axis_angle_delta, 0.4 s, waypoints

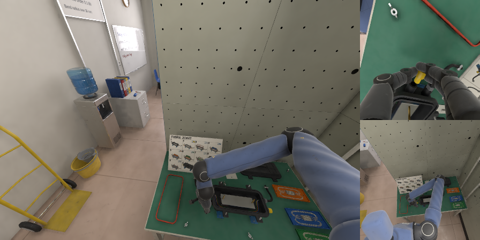R 485 -82 83, 21 -6 -98, 89 42 17, 4, tips 0 -16 175, 15 -1 174, -15 20 178. Base. Camera 145 8 924, 81 12 -57, 14 -99 0

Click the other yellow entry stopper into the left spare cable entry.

position: -0.1 -0.5 -0.2; rotation: 0.91 0.17 -0.39 2.6; gripper: 0.0; thumb: 0.0 1.3 -0.5; index: 0.0 0.0 0.0; middle: 0.0 -2.2 -1.0
base: 0.0 0.0 0.0
